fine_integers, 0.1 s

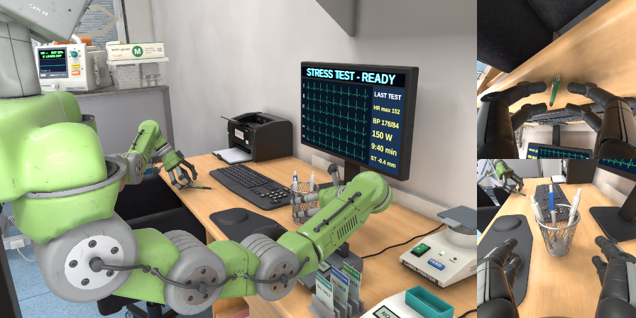R 693 127 88, 8 88 -47, 100 -8 0, 122, tips 18 -69 146, 18 69 147, -18 69 147, -18 -69 147. L 492 658 14, 45 -35 -82, 61 79 0, 28, tips 18 22 131, 18 -21 131, -18 -21 131, -18 21 131. Camera 87 -686 544, 40 87 -30, 90 -43 -5
69284,12669,8774,-16337,-15034,-9875,12160,1842,-6871,14633,1842,6889,14683,-1842,6893,14682,-1842,-6890,14683,49164,65800,1375,8285,24179,-2579,2761,1842,2216,13107,1842,-2144,13079,-1842,-2148,13078,-1842,2148,13078

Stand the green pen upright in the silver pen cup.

69271,12660,8775,-16336,-15034,-9876,12166,1842,-6880,14629,1842,6917,14675,-1842,6917,14675,-1842,-6913,14676,49123,65825,1022,8277,24187,-2575,2809,1842,2211,13106,1842,-2223,13092,-1842,-2223,13092,-1842,2222,13092
